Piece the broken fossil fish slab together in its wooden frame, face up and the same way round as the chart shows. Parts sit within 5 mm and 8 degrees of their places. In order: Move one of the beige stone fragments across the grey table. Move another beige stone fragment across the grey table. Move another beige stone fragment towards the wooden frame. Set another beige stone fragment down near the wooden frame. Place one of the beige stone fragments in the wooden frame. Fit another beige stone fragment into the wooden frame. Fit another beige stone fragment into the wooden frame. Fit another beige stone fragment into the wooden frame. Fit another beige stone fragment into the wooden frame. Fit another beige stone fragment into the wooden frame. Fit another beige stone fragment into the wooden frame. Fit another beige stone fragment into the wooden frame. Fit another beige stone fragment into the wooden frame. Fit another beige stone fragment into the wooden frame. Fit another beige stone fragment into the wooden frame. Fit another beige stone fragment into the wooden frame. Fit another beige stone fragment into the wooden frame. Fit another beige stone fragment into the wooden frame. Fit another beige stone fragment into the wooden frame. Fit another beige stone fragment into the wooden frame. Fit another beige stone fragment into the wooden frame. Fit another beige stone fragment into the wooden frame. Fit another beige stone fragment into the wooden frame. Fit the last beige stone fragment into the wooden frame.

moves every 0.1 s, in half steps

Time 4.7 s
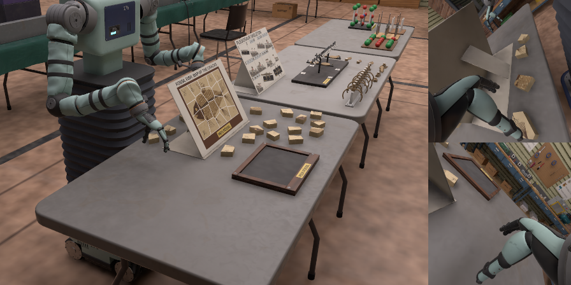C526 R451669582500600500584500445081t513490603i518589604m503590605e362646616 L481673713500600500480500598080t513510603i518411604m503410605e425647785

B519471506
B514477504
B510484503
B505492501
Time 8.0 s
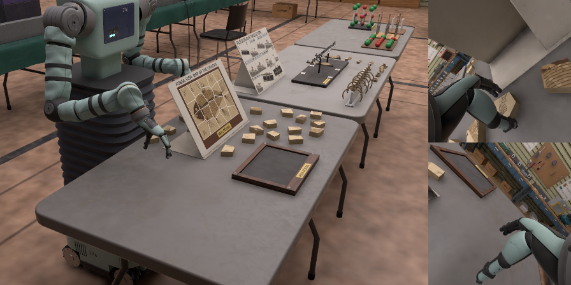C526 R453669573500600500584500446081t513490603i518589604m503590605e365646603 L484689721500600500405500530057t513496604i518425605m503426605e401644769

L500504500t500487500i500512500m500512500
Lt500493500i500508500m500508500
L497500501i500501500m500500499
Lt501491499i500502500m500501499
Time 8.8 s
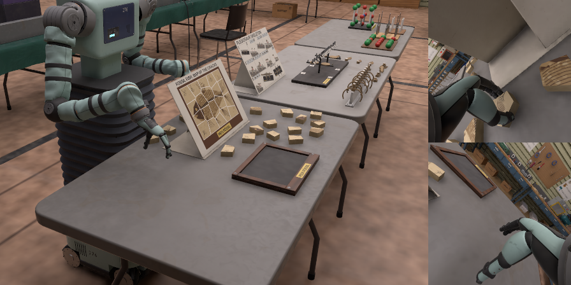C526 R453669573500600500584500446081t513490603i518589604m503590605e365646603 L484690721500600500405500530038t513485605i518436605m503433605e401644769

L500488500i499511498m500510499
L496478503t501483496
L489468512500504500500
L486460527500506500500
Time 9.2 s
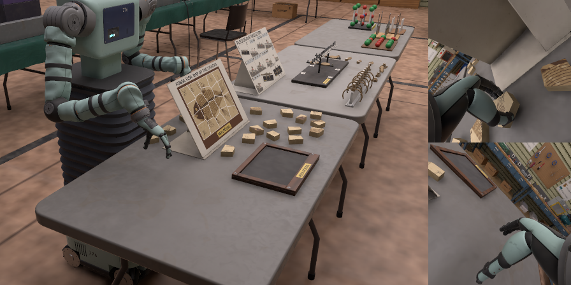C526 R453669573500600500584500446081t513490603i518589604m503590605e365646603 L483686722500600500405500532037t513486605i517437605m503434606e400644771

L501458550500510500500
L523462573500514500500
L551474576500514500500
L575486564500514500500
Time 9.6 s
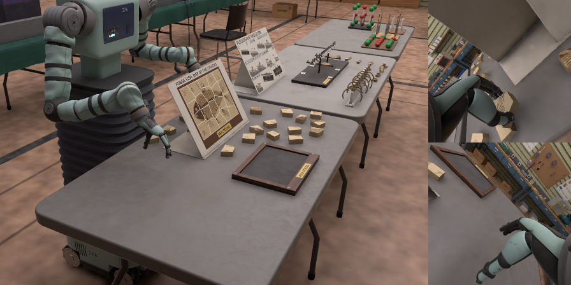C526 R453669573500600500584500446081t513490603i518589604m503590605e365646603 L490679737500600500409500541037t513486604i517437605m503434606e406637786

L592492539500514500500t499482496m501509498
L601494514500514500500
L600494489501514498500
L599494470501514498500
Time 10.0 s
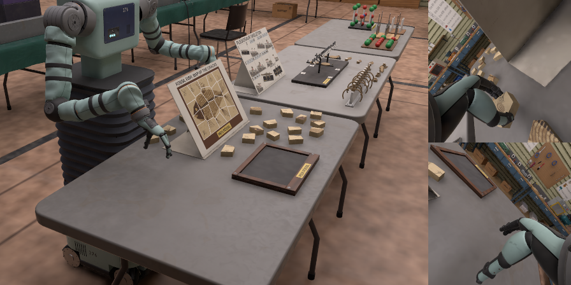C526 R453669573500600500584500446081t513490603i518589604m503590605e365646603 L510678739500600500414500550037t512485604i517437605m504434606e429634792

L596496462501514498500
L595496459498514499500
L594494458498514499500
L594494458501514498500e591496446
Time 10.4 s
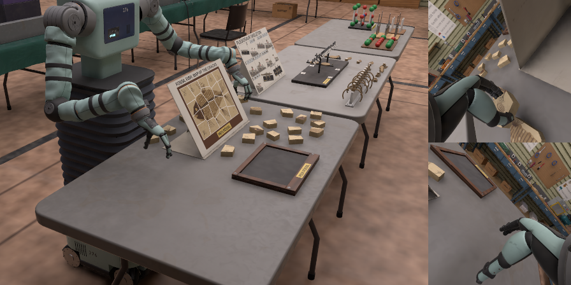C526 R453669573500600500584500446081t513490603i518589604m503590605e365646603 L534678730500600500420500560037t512485604i517437605m504434606e452633784

L595496457501516498500e588494435
L594498454501516498500
L586500443501514498500
L573504432501514498500
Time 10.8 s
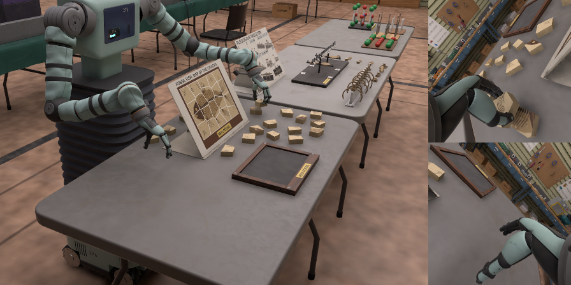C526 R453669573500600500584500446081t513490603i518589604m503590605e365646603 L555679719500600500428500569037t512486604i517437605m504434606e471630769

L559510434501514498500
L546514443501514498500
L527512462501512498500
L507508481501508498500
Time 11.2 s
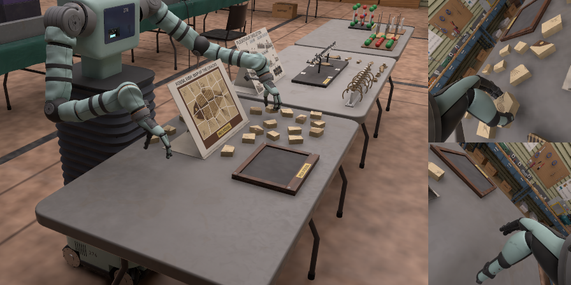C526 R453669573500600500584500446081t513490603i518589604m503590605e365646603 L564682709500600500434500576037t512486604i517437605m504434606e483625753

L497502492t502482496
L496498498
hold
hold
hold
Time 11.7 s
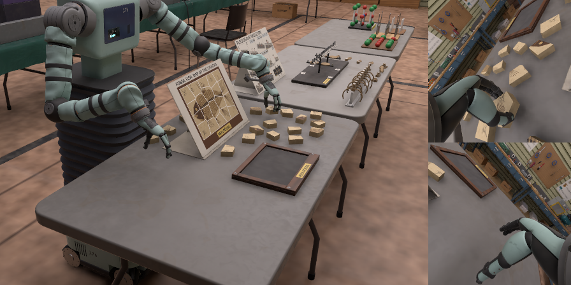C526 R453669573500600500584500446081t513490603i518589604m503590605e364646603 L564683709500600500435500576037t513486604i517437605m504434606e483624751

hold
L499510497503502495500
L498524495505504491500
L497524496504502493500
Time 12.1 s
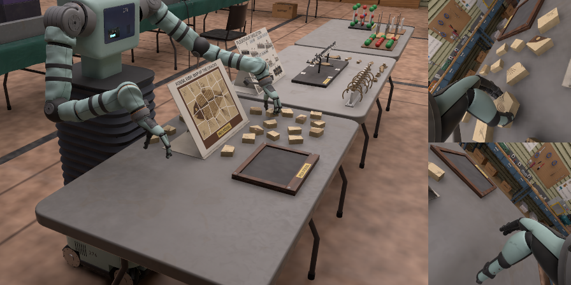C526 R453669573500600500584500446081t513490603i518589604m503590605e364646603 L564686708504600502436501577037t513486604i517437605m504434606e483625750

L496520498
L498512499
L497506501t500487498i500507499m500507498
L497502501t500495500i500502500m500502500
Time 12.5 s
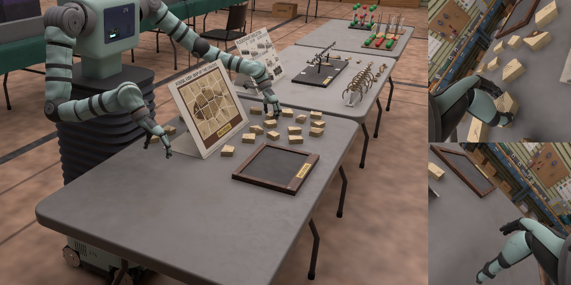C526 R453669573500600500584500446081t513490603i518589604m503590605e365646603 L564690708505600503436501577037t513486604i517437605m504434606e483626748

Lt500501500i500499500m500499500
Lt500501500i500499500m500499500
Lt500501500i500498500m500498500
Lt500502500i500498500m500498500
Lt500506500i500494500m500495500
Lt500508500i500492500m500494500
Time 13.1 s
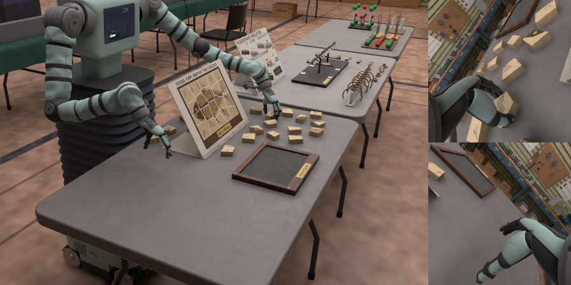C526 R453669573500600500584500446081t513490603i518589604m503590605e365646603 L564690708505600503436501577045t513490605i518433605m504430606e483626748

Lt500506500m500496500
Lt500503500
hold
hold
L497486501t500499500
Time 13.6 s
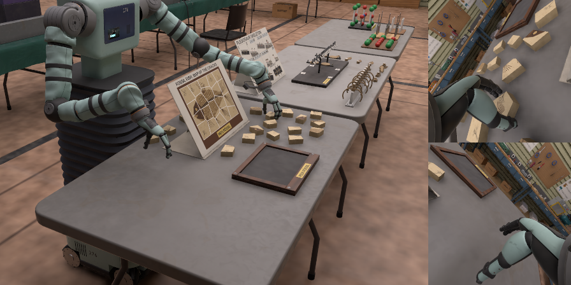C526 R453669573500600500584500446081t513490603i518589604m503590605e365646603 L564690708505600503436501577056t513495605i518427605m504426606e483626748

L495474504500498500500m500500499
L485464517500488500500
L468458531499478502500t500503500i500497500m500498500
L447456549497468501500t500503500
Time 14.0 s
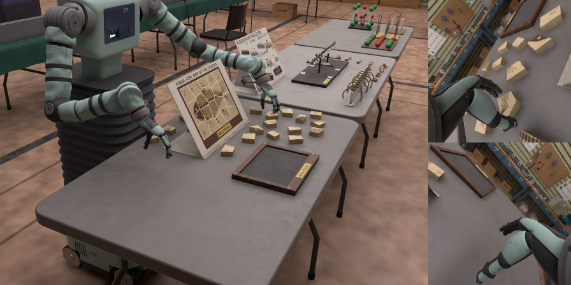C526 R453669573500600500584500446081t513490603i518589604m503590605e364646603 L561683711504600503430501571056t513495605i518426605m504426605e478628757

L432456566496460500500m500498500
L424468573495456502500e420528576
L423480575496454503500e417528560
L425490576498454504500e415524551
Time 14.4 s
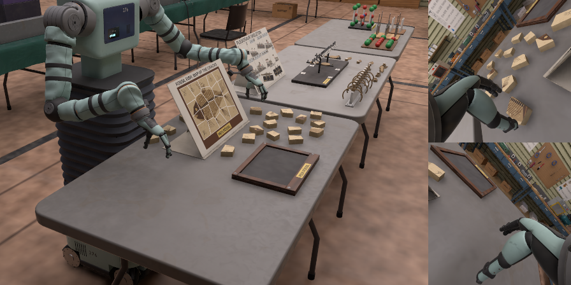C526 R453669573500600500584500446081t513490603i518589604m503590605e365646603 L545677727503600501411502545060t513497605i518424605m504424605e461634775

L425498576498456504500e414522541
L423498575498456504500
L422498577498454504500
L421500578499454502500
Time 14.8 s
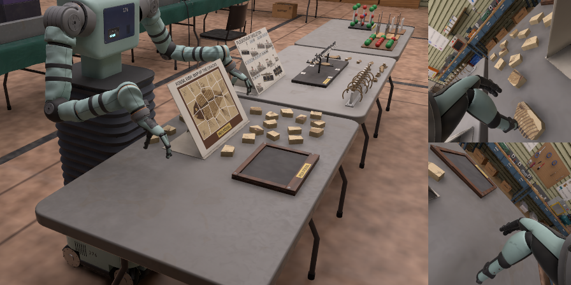C526 R453669573500600500584500446081t513490603i518589604m503590605e365646603 L531676741501600500401501517060t513497605i518424605m504424605e441638782

L421502578501454503500
L422508577501454503500
L426516574502454501500
L435522565502456501500
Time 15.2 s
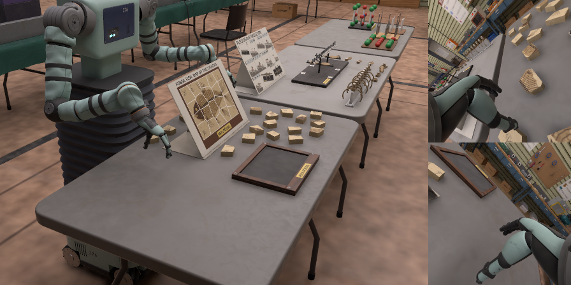C526 R453669573500600500584500446081t513490603i518589604m503590605e365646603 L512678759500600500402500478060t513497605i518424605m504424605e421640783

L448524552500458500500
L467518533502466501500
L485512512502476501500
L494506503502486501500
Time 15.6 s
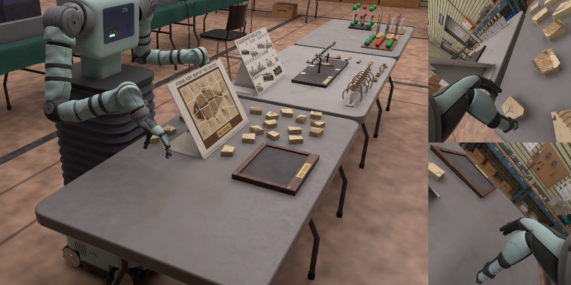C526 R453669573500600500584500446081t513490603i518589604m503590605e365646603 L505682767500600500411500454060t513497605i518424605m504424605e412643777

hold
L499498502500500500500
hold
hold
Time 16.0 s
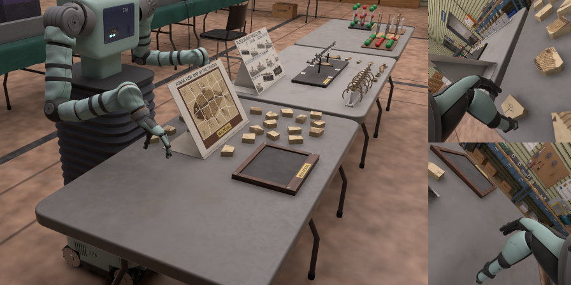C526 R453669573500600500584500446081t513490603i518589604m503590605e365646603 L504683767500600500412500452060t513497605i518424605m504424605e412644776

L500510500
L500524500
L500528500
L500524500t500498500i500502500m500503500
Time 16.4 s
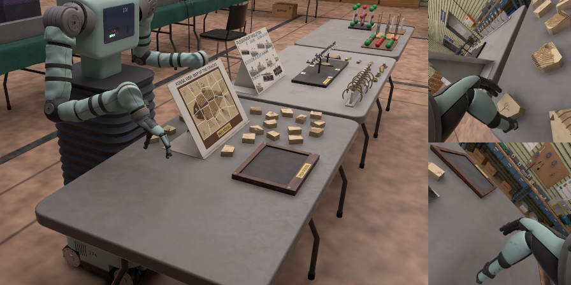C526 R453669573500600500584500446081t513490603i518589604m503590605e365646603 L505688767500600500412500452060t513497605i518424605m504424605e412644776

L500514500t500492500i500508500m500508500
Lt500489500i500512500m500512500
L498498499t500489500i500511500m500511500
L498498499t500496500i500499500m500505500
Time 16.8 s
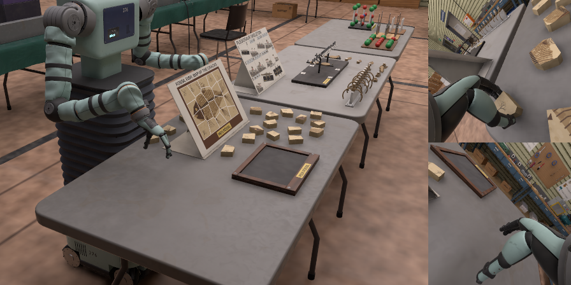C526 R453669573500600500584500446081t513490603i518589604m503590605e365646603 L505690767500600500412500453043t513490605i518433606m504434605e412644776

Lt500499500i500502500m499500500
L499498502t501491499i500506499m500502499
Lt501484498i500512499m500504499
Lt501482497i500512498m500506499
Lt501481497i500513498m500507499
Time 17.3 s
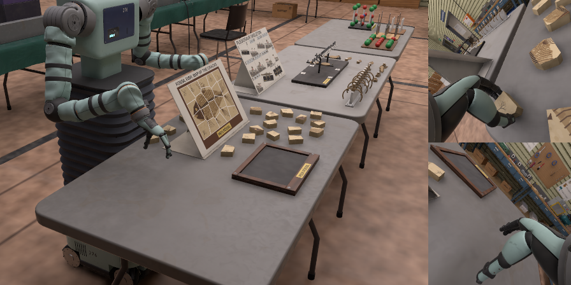C526 R453669573500600500584500446081t513490603i518589604m503590605e365646603 L505690767500600500412500453041t512488605i518434605m503435605e412644776

L498488499
L501478498500502500500
L512468495500506500500
L527460487500512500500e531496514
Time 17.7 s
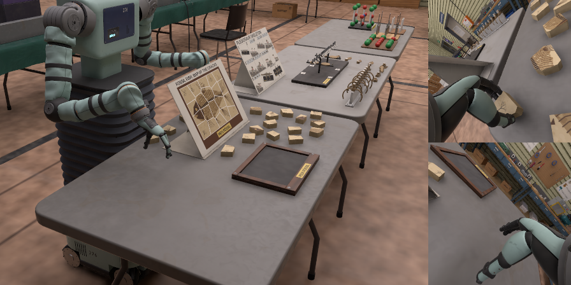C526 R453669573500600500584500446081t513490603i518589604m503590605e365646603 L507685766500600500410500455041t512489605i518434605m503436605e413644776

L553458476500520500500e560496515
L577462464500526500500e582496511
L590474457500528500500e595494504
L596484455500530500500
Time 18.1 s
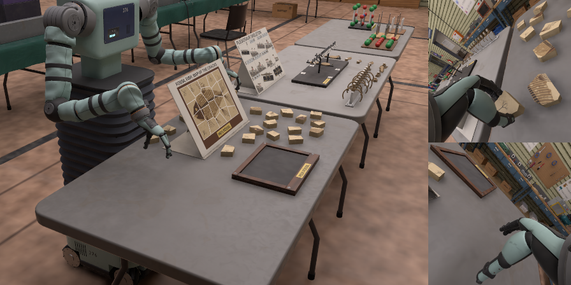C526 R453669573500600500584500446081t513490603i518589604m503590605e365646603 L524679758499600500403500474039t512488605i518435605m503436605e430643779

L596490455498530499500
L594492454499530497500
L594494454499530497500
L596496455498530499500
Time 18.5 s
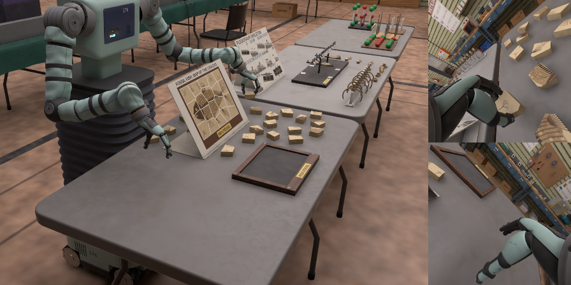C526 R453669573500600500584500446081t513490603i518589604m503590605e365646603 L543679749500600500400500494039t512487605i518435605m503437605e451639775

L596500455498530499500
L593504456499530497500
L583508462499530497500
L566512469499528497500
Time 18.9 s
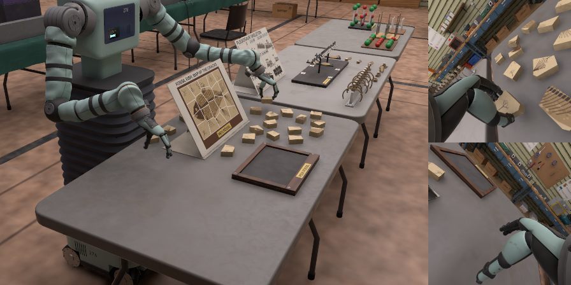C526 R453669573500600500584500446081t513490603i518589604m503590605e365646603 L564681740499600500401499517039t512487605i518435605m503437605e471631766

L540508480499522497500t503482497i499512498
L516504490501516498500
hold
hold
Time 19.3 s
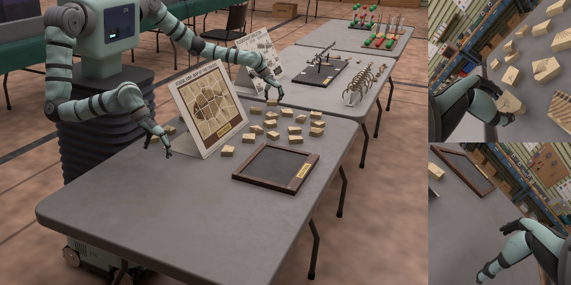C526 R453669573500600500584500446081t513490603i518589604m503590605e365646603 L570683737500600500404500529038t513486605i518435605m503437605e478627762

hold
hold
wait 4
Lt500484497
hold
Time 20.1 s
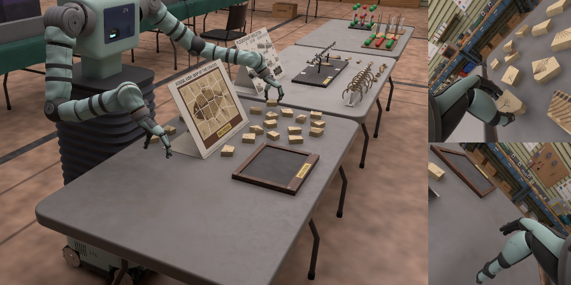C526 R453669573500600500584500446081t513490603i518589604m503590605e365646603 L570683737500600500404500529038t513486605i518435605m503437605e478627762

hold
L504508509485506503500
L510520516474510507500
L505522512482508504500
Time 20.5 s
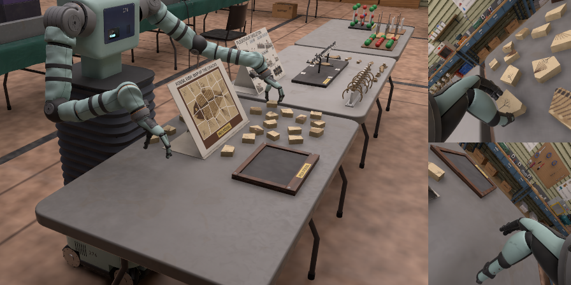C526 R453669573500600500584500446081t513490603i518589604m503590605e365646603 L571686738497599490405500533038t512486605i518435605m503437605e480625760

L500518504
L497512501
L496504498t501488498i499509499m501504499
L498500499t500496500i500503500m500501500
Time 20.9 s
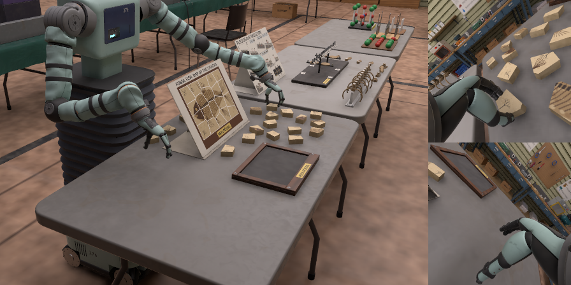C526 R453669573500600500584500446081t513490603i518589604m503590605e365646603 L571689739496599488406501534038t512487605i518435605m503437605e482624758

Lt500501500i500499500m500499500
Lt500501500i500499500
Lt500501500i500498500m500498500
Lt500502500i500498500m500497500
Lt500505500i500494500m500493500
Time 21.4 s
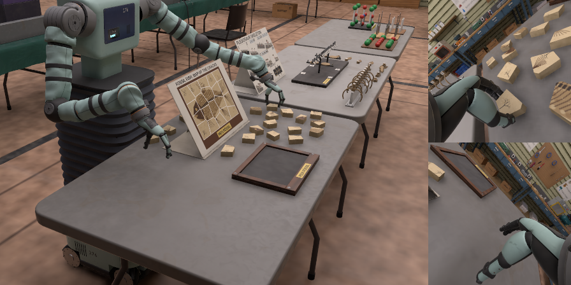C526 R453669573500600500584500446081t513490603i518589604m503590605e365646603 L571690739496599488406501534043t512489605i518433606m503435605e483623757

Lt500508500i500492500m500491500
Lt500506500i500494500
hold
hold
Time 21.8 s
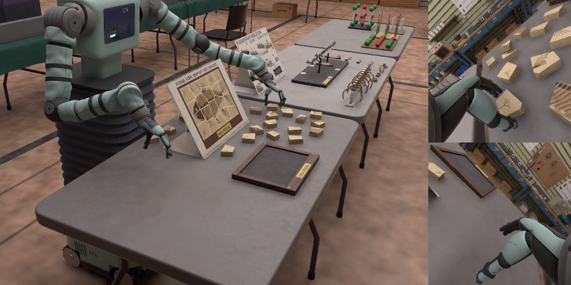C526 R453669573500600500584500446081t513490603i518589604m503590605e365646603 L571690739496599488406501534057t512496605i518426606m503426605e483623757

hold
hold
L497466501
L496436500
L496424498513500496500
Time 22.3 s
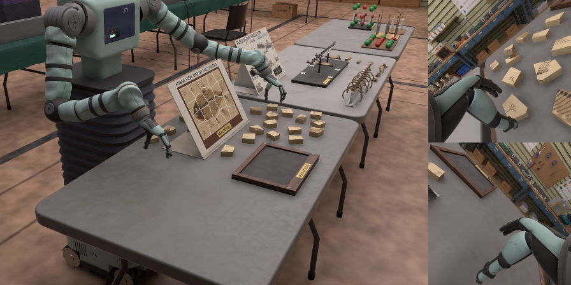C526 R453669573500600500584500446081t513490603i518589604m503590605e365646603 L571681739497599490406501534058t512496605i518425606m503426605e480624761

L496430495524500492500
L496456495517500493500
L498484499505500498500
hold
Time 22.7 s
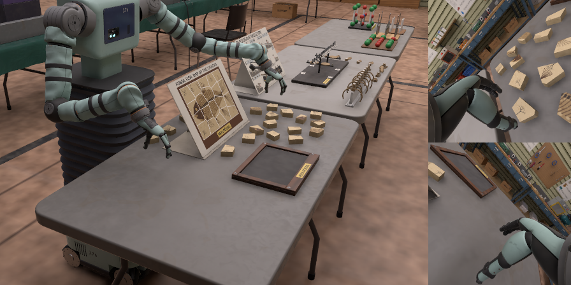C526 R453669573500600500584500446081t513490603i518589604m503590605e365646603 L571674739500600500406500534058t512496605i518425606m503426605e479624766

hold
hold
R497496501 L497494501
Re504508497 Le503506504
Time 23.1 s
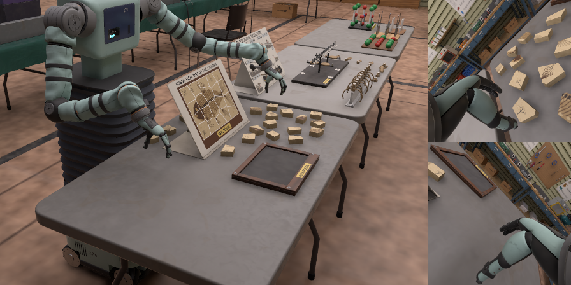C526 R453669573500600500584500446081t513490603i518589604m503590605e365646603 L571674739500600500406500534058t512496605i518425606m503426605e479624766

R498496499e507518495 L496494498e503516506
Re510524494 Le503522508
Re511528492 Le503524511
R498494499e514532489 Le504528513
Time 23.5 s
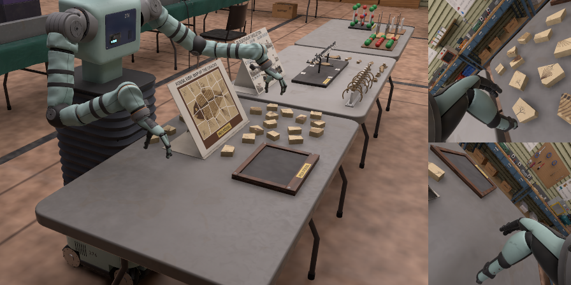C526 R453669573500600500584500446081t513490603i518589604m503590605e366651602 L571674739500600500406500534058t512496605i518425606m503426605e479628768

Re515538488 Le506532514
Re518540487 Le509532514
Re521540486 Le509532514
Re523540487 Le509532514
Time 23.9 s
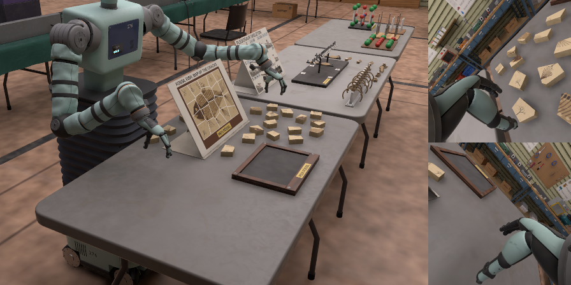C526 R453669573500600500584500446081t513490603i518589604m503590605e369659599 L571674739500600500406500534058t512496605i518425606m503426605e480635771

Re525540486 Le511532513
Re526540484 Le511530513
Re527538483 Le512528511
R497498501e526534484 Le512526508
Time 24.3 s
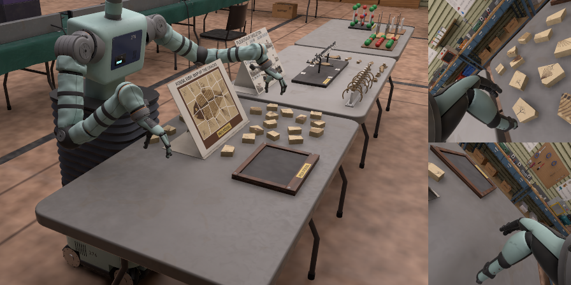C526 R453669573500600500584500446081t513490603i518589604m503590605e375668596 L571674739500600500406500534058t512496605i518425606m503426605e482642775

Re523528485 Le510522507
Re518522487 L497498501e509516505
R498500499e514516489 Le508512502
Re510510494
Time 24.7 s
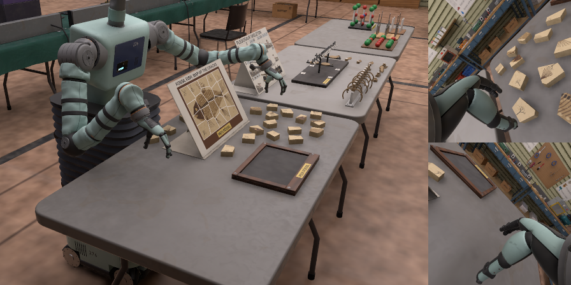C526 R453669573500600500584500446081t513490603i518589604m503590605e378674593 L571674739500600500406500534058t512496605i518425606m503426605e484646776

hold
hold
hold
hold
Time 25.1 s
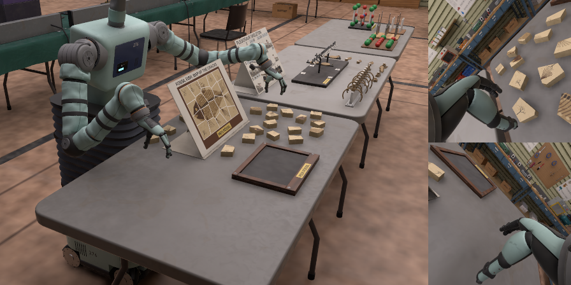C526 R453669573500600500584500446081t513490603i518589604m503590605e379674593 L571674739500600500406500534058t512496605i518425606m503426605e484646777

hold
L484500501500510500500m500501500
L467500503500522500500t501494500i500503500m500502500
L441498505500536500500t500499500i500501500m500501500
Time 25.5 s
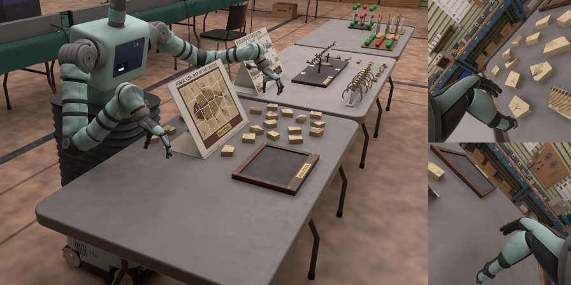C526 R453669573500600500584500446081t513490603i518589604m503590605e379674593 L568674739500600500409500541056t512495605i518426606m503426605e482647779

L418500507500550500500t501492500i500505500m500503500
L402500510500556500500t500502500i500499500m500499500
L398500510499556502500e442504542
L396502509501556503500e445504537
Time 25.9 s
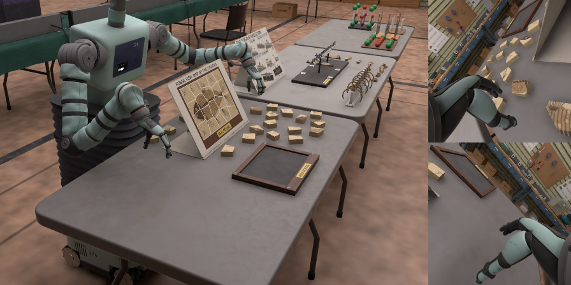C526 R453669573500600500584500446081t513490603i518589604m503590605e379674593 L545675741501600500436501577054t513494605i518427606m503427605e469647790

L396502509501556503500e446498535
L396502509501556503500e448494531
L396502509499556502500e449492528
L394502508499558502500e450492526
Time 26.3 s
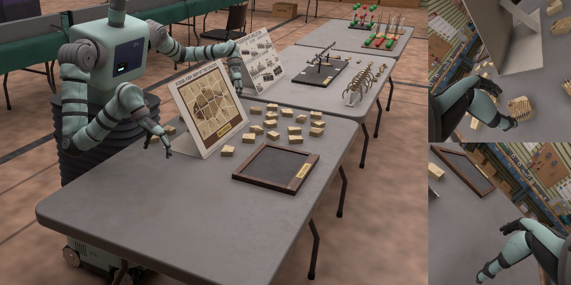C526 R453669573500600500584500446081t513490603i518589604m503590605e379674593 L523676743502600500473500596056t513495605i518426606m503426605e456647797

L394504508501558503500e454490523
L396510509500556504500e456490520
L401516509500556504500e458492516
L412522509501556503500
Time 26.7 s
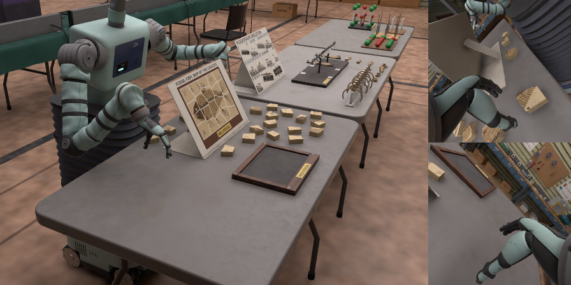C526 R453669573500600500584500446081t513490603i518589604m503590605e379674593 L503678745501600500510500600056t513495605i518426606m503426605e445645801

L429526506501554503500
L457520505501544503500
L480512503501530503500
L493504501
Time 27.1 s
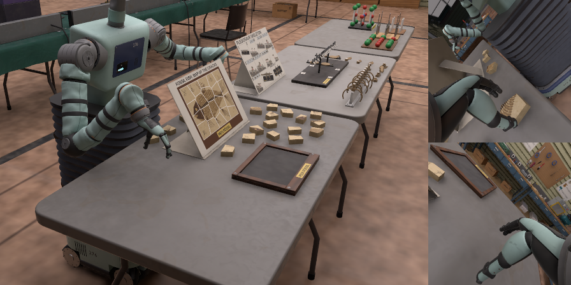C526 R453669573500600500584500446081t513490603i518589604m503590605e379674593 L493683746500600500541500591056t513495605i518426606m503426605e444644803

L496500500500504500500
hold
hold
L499510502
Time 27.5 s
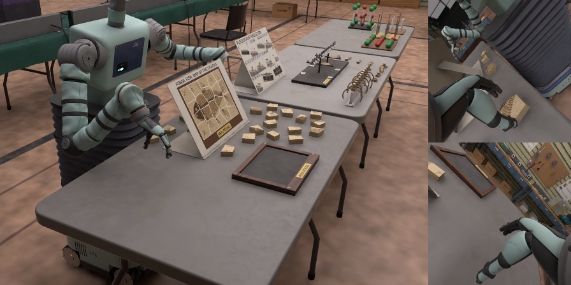C526 R453669573500600500584500446081t513490603i518589604m503590605e379674593 L493683746500600500543500590056t513495605i518426606m503426605e444644803

L499524502
L499528502
L499524502t500499500i500501500m500503500
L497514501t500493500i500507500m500508500e497516489
